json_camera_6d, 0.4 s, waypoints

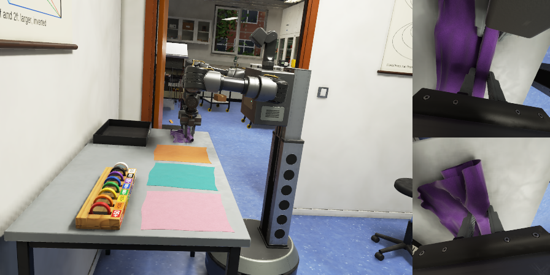R -107 -32 1897, -4 100 2, 99 3 17, 27. L -94 -11 1817, -11 88 46, 99 4 16, 26. Base. Camera 464, 9 -97 -25
{"right": {"position": [-0.107, -0.032, 1.897], "rotation": [-0.165, -0.029, 0.986, 0.985, 0.035, 0.166], "gripper": 0.027}, "left": {"position": [-0.094, -0.011, 1.817], "rotation": [-0.125, -0.468, 0.875, 0.986, 0.039, 0.162], "gripper": 0.026}, "base": [0.000, 0.000, 0.000]}

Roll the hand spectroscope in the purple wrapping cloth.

{"right": {"position": [-0.105, -0.054, 1.893], "rotation": [-0.134, -0.031, 0.990, 0.991, -0.034, 0.133], "gripper": 0.023}, "left": {"position": [-0.094, -0.032, 1.811], "rotation": [-0.134, -0.457, 0.879, 0.991, -0.036, 0.133], "gripper": 0.022}, "base": [0.000, 0.000, 0.000]}
